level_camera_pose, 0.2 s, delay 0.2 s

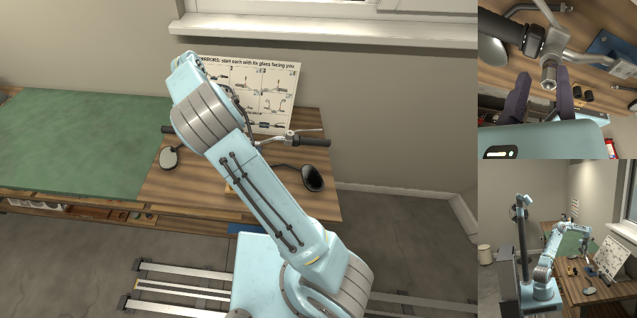R -147 495 538, 0 100 1, 86 0 50, 35. Base. Camera 647, 0 81 58, 100 0 0
R463624385500600501586500550035 B500500500

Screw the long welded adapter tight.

R464624387500600500556500583035
